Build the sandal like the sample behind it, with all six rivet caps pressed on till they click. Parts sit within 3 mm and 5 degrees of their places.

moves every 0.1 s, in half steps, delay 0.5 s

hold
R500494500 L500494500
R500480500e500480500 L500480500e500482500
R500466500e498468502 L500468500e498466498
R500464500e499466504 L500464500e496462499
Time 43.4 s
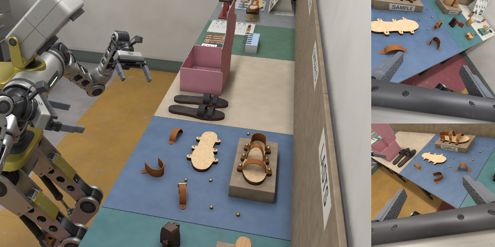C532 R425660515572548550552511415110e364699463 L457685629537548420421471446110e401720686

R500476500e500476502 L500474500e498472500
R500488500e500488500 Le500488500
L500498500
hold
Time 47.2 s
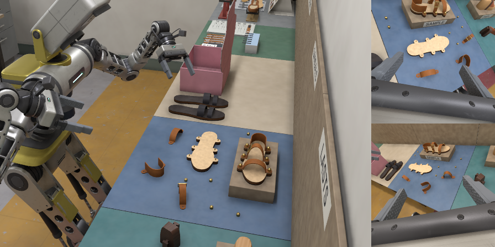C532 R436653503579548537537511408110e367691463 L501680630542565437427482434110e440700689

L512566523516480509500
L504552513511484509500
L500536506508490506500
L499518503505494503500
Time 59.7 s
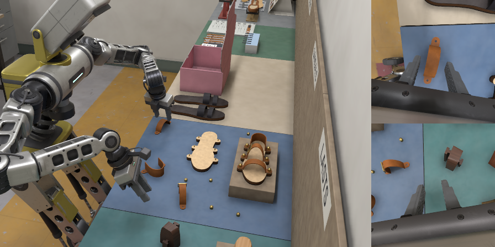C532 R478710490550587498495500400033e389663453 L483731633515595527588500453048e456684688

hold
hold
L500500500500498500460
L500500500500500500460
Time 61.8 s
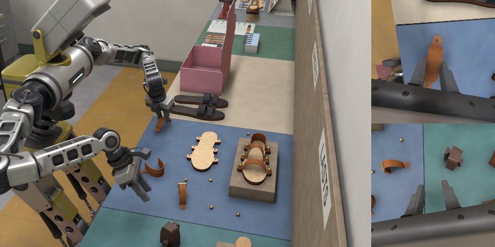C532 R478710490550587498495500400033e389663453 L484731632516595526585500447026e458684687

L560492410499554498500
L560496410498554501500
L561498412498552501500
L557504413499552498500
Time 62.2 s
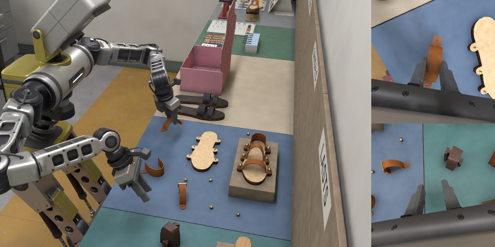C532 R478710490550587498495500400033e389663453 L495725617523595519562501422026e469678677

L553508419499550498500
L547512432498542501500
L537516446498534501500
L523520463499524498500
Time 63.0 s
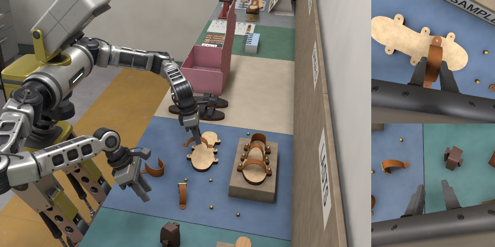C532 R478710490550587498495500400033e389663453 L518724582530596499495501400026e481676649

hold
L501504502498500501500
L500506500
L500508500
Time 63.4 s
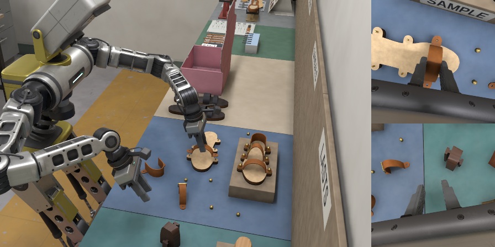C532 R478710490550587498495500400033e389663453 L523728575529595494478501402026e481677645

L500508500
L500510500
L500510500498502501500
L500510500
L500510500500500500500
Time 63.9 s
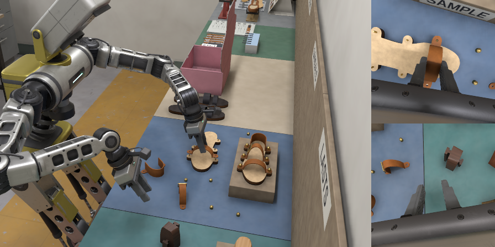C532 R478710490550587498495500400033e389663453 L523728575529596494478500402026e481678646

L500510500
L500508500
L500504500
L500502500
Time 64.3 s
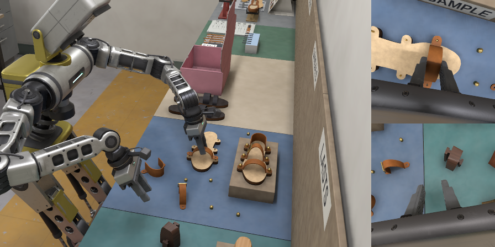C532 R478710490550587498495500400033e389663453 L523730574529596493478499403026e481679646

hold
hold
L500502500500500500514
hold
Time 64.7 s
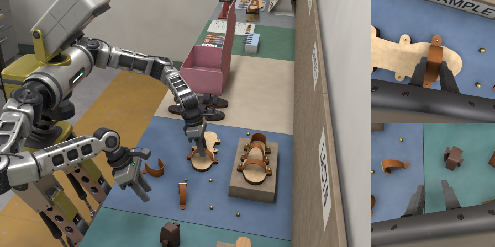C532 R478710490550587498495500400033e389663453 L523732575529596493478499403026e481680646

hold
hold
L500492500
L500478500500502500500
L497470497500510500500
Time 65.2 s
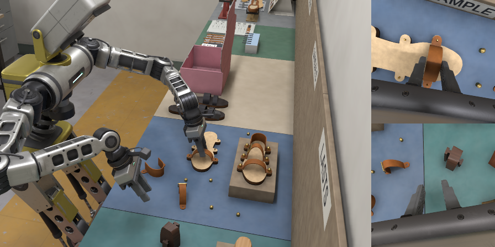C532 R478710490550587498495500400033e389663453 L523732575529595493478500403029e481680646

L489472493499522498500
L478476486499534496489
L468476479498544494500
L458480474496552495500
L448486471496556495500
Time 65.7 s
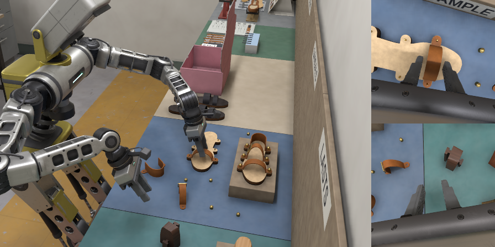C532 R478710490550587498495500400033e389663453 L523731575529595493477499403040e481679646

L443492469494558494500
L442496467494560496500
L442498467494560496500
L440500467492558496500
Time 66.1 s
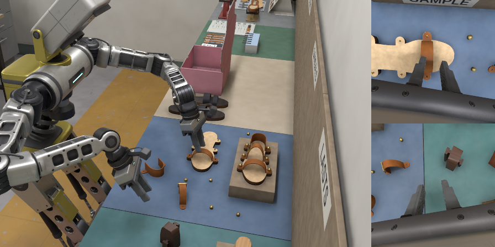C532 R478710490550587498495500400033e389663453 L519725572529595485455500411029e481677649

L441504469493558498500
L441508469493560498500e499504498
L444514472493556498500
L452518476493550498500
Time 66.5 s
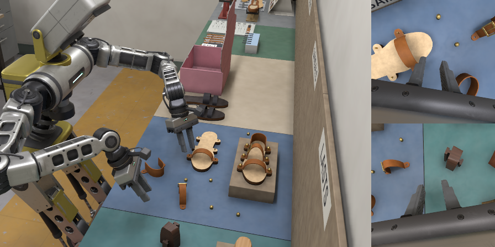C532 R478710490550587498495500400033e389663453 L507723565523593470422500438029e480677652

L463520483494542500500
L477520489496534501500
L487518494498522501500
hold
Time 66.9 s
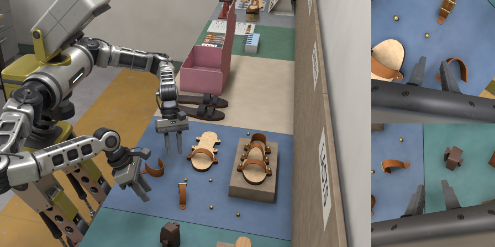C532 R478710490550587498495500400033e389663453 L494723558509590458403500478029e480679653

hold
hold
L501500502500500500500
L501502502
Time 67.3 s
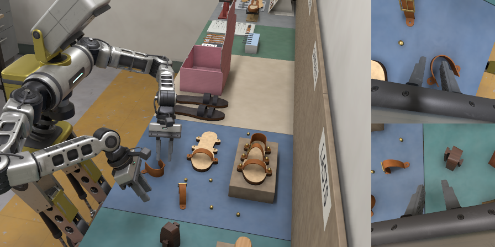C532 R478710490550587498495500400033e389663453 L486727554495588454400500510029e479681651

L502512499
L504524499
L502528499
L500526500
L500522500500498500500
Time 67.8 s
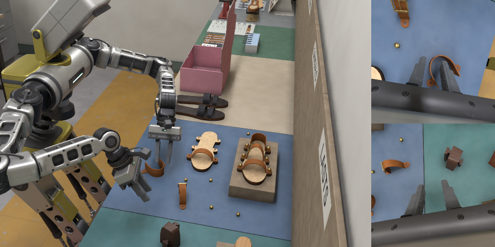C532 R478710490550587498495500400033e389663453 L485729554493588453401500514029e479682651

L500520500
L500514500
L500510500
hold
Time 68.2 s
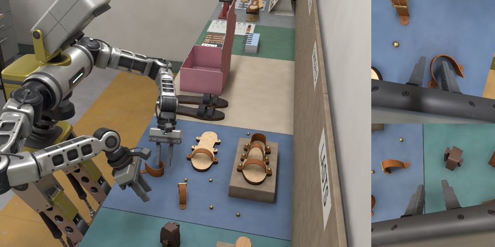C532 R478710490550587498495500400033e389663453 L486733554493588453401500514029e478684651

hold
L500500500500500500472
hold
hold
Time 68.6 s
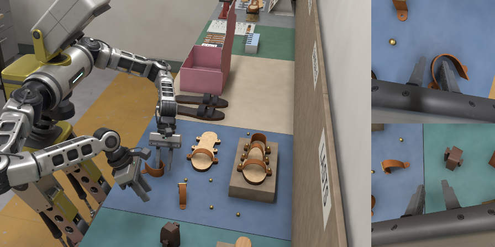C532 R478710490550587498495500400033e389663453 L486737554494588453401500513029e478686651

hold
hold
hold
L500488500500496500500
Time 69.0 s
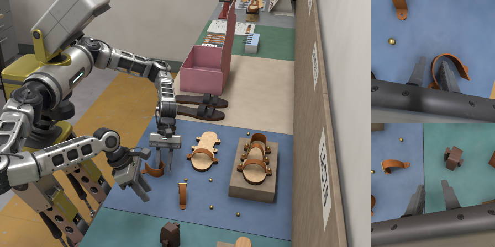C532 R478710490550587498495500400033e389663453 L486738554494588453401500513029e478686651

L503474501500490500500
L509464508500478500500
L516460516500464500500
L527460531500452500500
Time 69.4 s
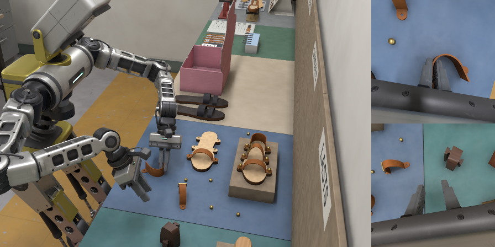C532 R478710490550587498495500400033e389663453 L486738554494588453401500513006e478686651

L536460543500444500500
L541466554500438500500
L543470559502436499500
L546478562502436499500
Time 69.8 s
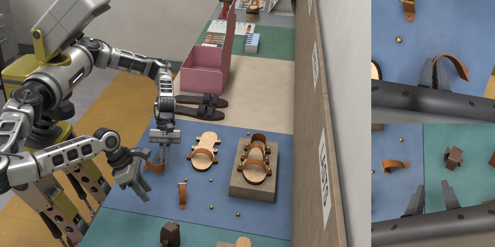C532 R478710490550587498495500400033e389663453 L487732555499588453400500501006e478684652

L547482564500436500500
L546488567500436500500
L546490567502436499500e496486518
L546492567502436499500e496490514
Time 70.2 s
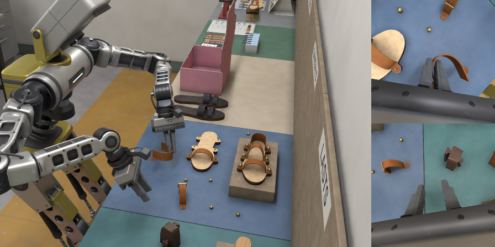C532 R478710490550587498495500400033e389663453 L494724563516588456406500465006e477681659

L544494569500436500500e495496510
L543498570500436500500e495500510
L542502568500436500500e497500505
L542506568502436499500
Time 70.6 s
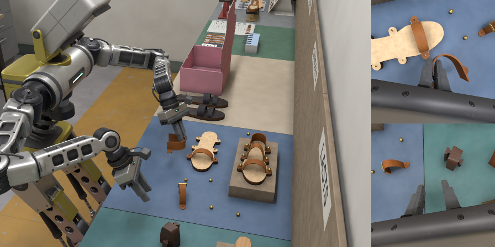C532 R478710490550587498495500400033e389663453 L505720579537588471438500422006e475679666

L543508570503436501500
L540512569501436502500
L537518566500436500500
L530524557502442499500
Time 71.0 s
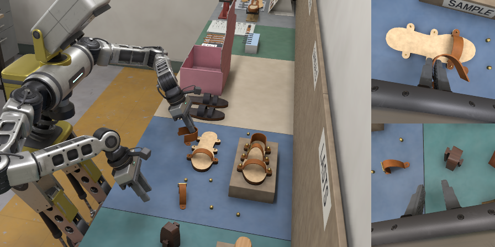C532 R478710490550587498495500400033e389663453 L514719594546588491481501402006e474678669

L524528547502448499500
L515530531500460500500
L508528516500472500500
L502516506500484500500
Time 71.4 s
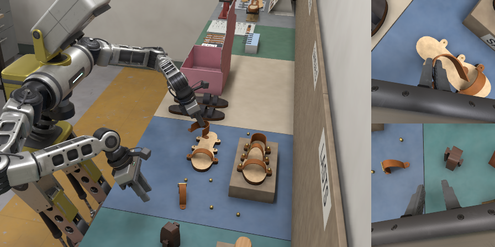C532 R478710490550587498495500400033e389663453 L523721609544589514528501404006e474679669

hold
hold
L501504502
L501508502499500498500
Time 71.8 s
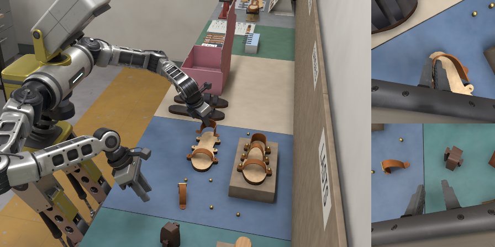C532 R478710490550587498495500400033e389663453 L528727618536589529560502420006e474681666

L501510502
L501508502
L501508502
L500510500
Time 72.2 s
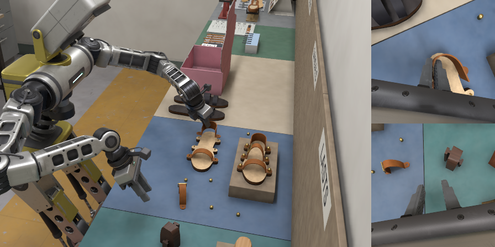C532 R478710490550587498495500400033e389663453 L528729618535589531564502423006e474682665

L500512500
L500512500
L500510500
L500508500502498499500
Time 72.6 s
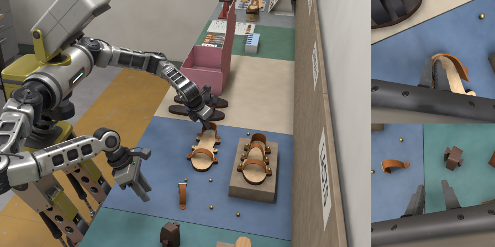C532 R478710490550587498495500400033e389663453 L528731619535588531564501423006e474683665

hold
L500502500500500500500
hold
hold
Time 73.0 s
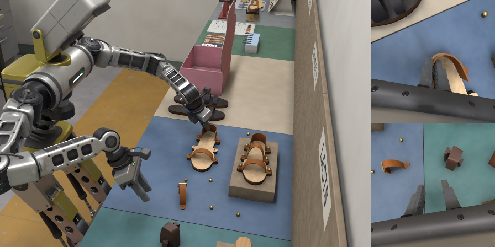C532 R478710490550587498495500400033e389663453 L528733619535588530564501423006e473684665

L500500500500500500514
hold
hold
hold
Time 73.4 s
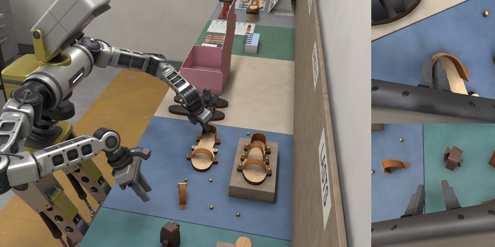C532 R478710490550587498495500400033e389663453 L528734619535588531564501423006e474684665

L500496500
L500484500500502500500
L499470496500506500500
L497458486500518500500
L497454472500530500500
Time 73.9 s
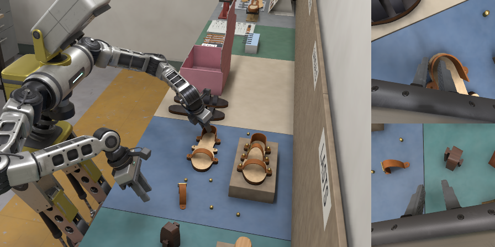C532 R478710490550587498495500400033e389663453 L528734619535588531564501423020e473684665

L491454448500542500500
L486456427500552500528
L482462409500558500500
L481468401499562498500
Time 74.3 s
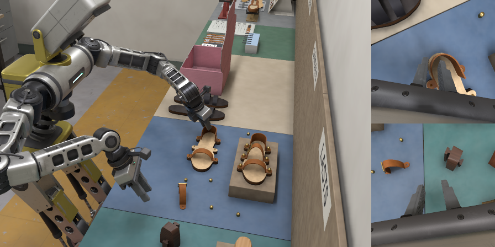C532 R478710490550587498495500400033e389663453 L528730618537588530561501421020e474683665

L478474396499562498500e516484467
L478478396499562498500
L477484394499562498500
L475488394500562500500
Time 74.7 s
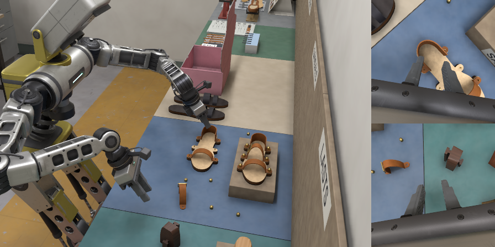C532 R478710490550587498495500400033e389663453 L526720606544588516532501405048e475679664

L473490395500562500500
L473494393498562501500
L471498394498562501500
L471498396497564499500
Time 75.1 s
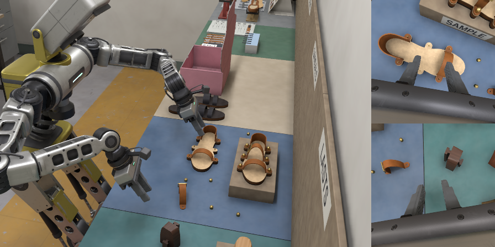C532 R478710490550587498495500400033e389663453 L521714583548588494485501401048e479676657

L471502396497564499500
L469506396497562499500
L470512398498562501500
L470516405498560501500
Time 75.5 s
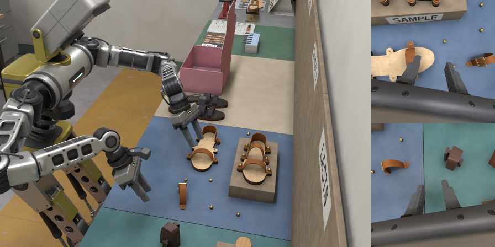C532 R478710490550587498495500400033e389663453 L515713560540588473443501418048e482676647

L474522418497554499500
L478528436497546499500
L486530458500534500500
L490526478500522500500
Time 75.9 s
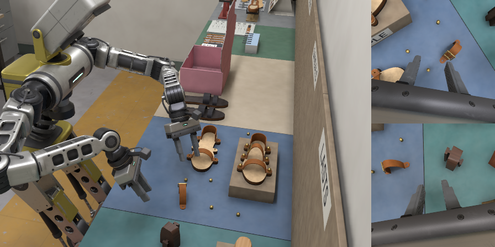C532 R478710490550587498495500400033e389663453 L508714537523587457412500453048e482676633

L496516493499512498500
hold
hold
hold
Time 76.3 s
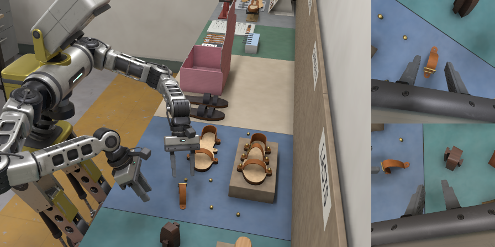C532 R478710490550587498495500400033e389663453 L503719521505587450401500489048e480677618

L504510499501498502500
L508522497501496502500
L506526498
L502526499
L500522500
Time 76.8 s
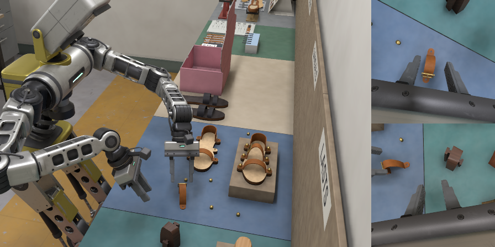C532 R478710490550587498495500400033e389663453 L502722519502587450400500497048e479678615

L500518500
L500512500
L500510500
hold
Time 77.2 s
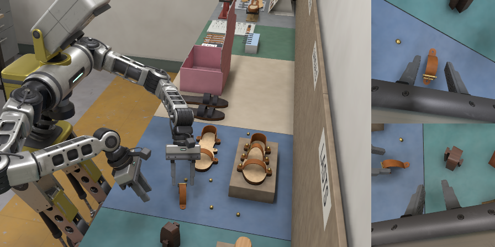C532 R478710490550587498495500400033e389663453 L503725519502587450400500495048e478680614

hold
L500500500500500500460
L500500500500500500460
L500500500500500500472
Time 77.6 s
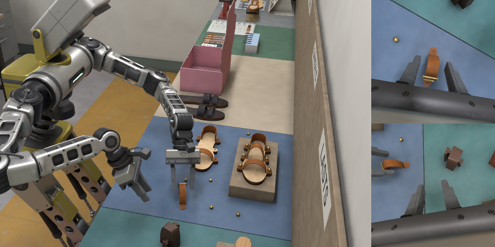C532 R478710490550587498495500400033e389663453 L503729519502587450400500495048e477682614

hold
hold
hold
L501484502500496500500
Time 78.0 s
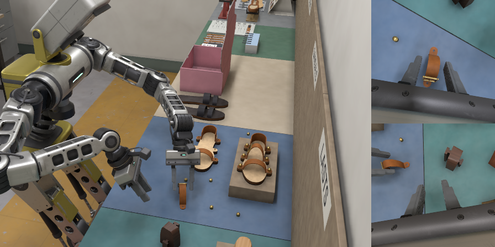C532 R478710490550587498495500400033e389663453 L503730519502587450400500495044e477682614

L501466504500490500500
R500500500 L508446516500480500500
L513436532500470500500
L520434554500462500500
L525440574500458500500
L529450587500458500500
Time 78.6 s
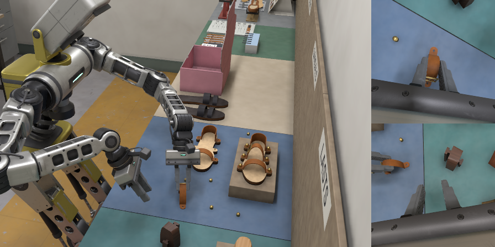C532 R478710490550587498495500400033e389663453 L503729519503587450400500494022e477681614

L531464593500456500500
L533474599500456500500
L532484601500456500500
L533492603501456502500
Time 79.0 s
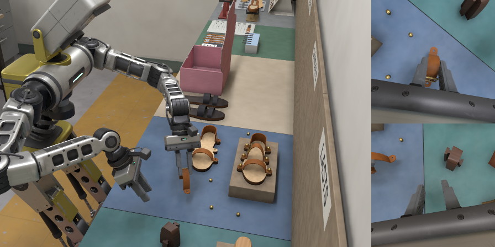C532 R478710489550587498495500400033e389663453 L506716526513587452404500473022e481676622

L533500603503456501500
L533508603502456499500
L530516602500456500500
L528528596500458500500
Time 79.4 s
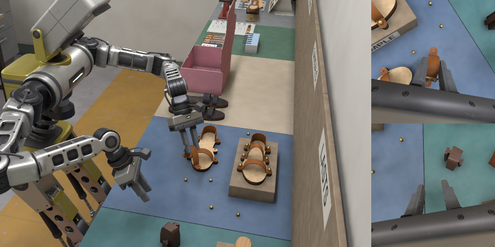C532 R478710490550587498495500400033e389663453 L513707546529586458417500444022e483672638

L527538586502460499500
L520546567502464499500
L513548546502470499500
L506542525500478500500
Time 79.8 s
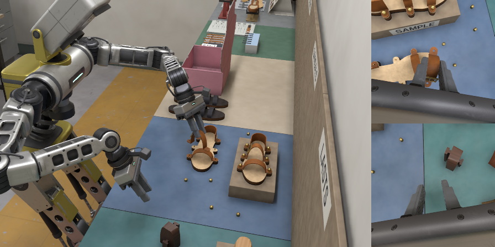C532 R478710489550587498495500400033e389663453 L520707568540587470440501420022e481672654

L504532511500486500500
L501518504
hold
L500500500500500500500
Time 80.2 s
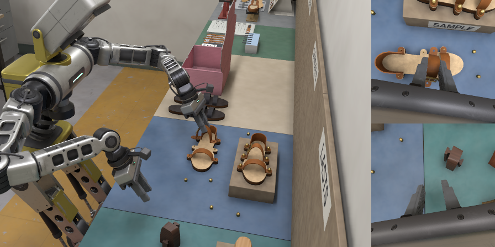C532 R478710490550587498495500400033e389663453 L525713585547586482464501407022e477675664

hold
hold
L502502499
L502504499
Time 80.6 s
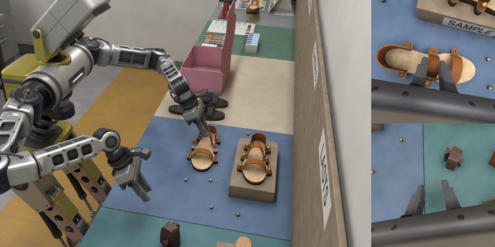C532 R478710490550587498495500400033e389663453 L526721590549586489477501403022e476678664

L502508499501500502500
L502508499
L500508500
L500508500
L500510500
L500512500
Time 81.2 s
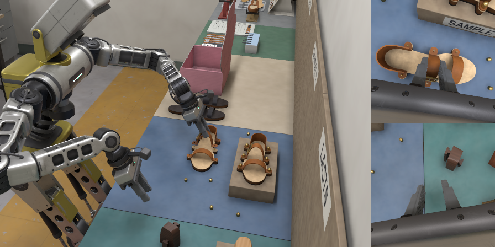C532 R478710490550587498495500400033e389663453 L526722590549586490478501403022e476678664

L500512500
L500508500
hold
hold
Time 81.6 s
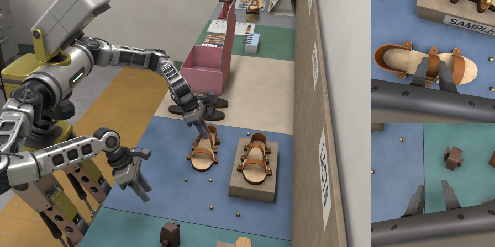C532 R478710490550587498495500400033e389663453 L527724590548587490478501403022e476679664

hold
L500500500500500500514
hold
hold
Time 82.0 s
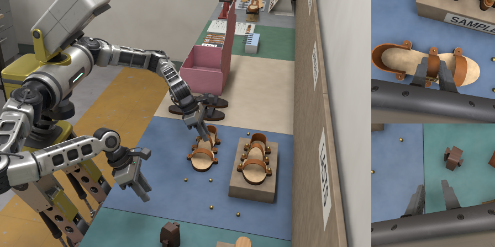C532 R478710490550587498495500400033e389663453 L527726590548587490478501403022e475680664

hold
L497490499
L497472499501500502500
L492456482502500506500
L482450451502500512497
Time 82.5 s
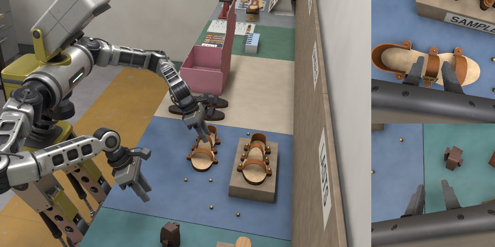C532 R478710490550587498495500400033e389663453 L527726590548587490478501403036e475680664

L470460424503498516500
L464478405504498518500
L459500396504500518500
L459516396504500518500
L460532400504500518500
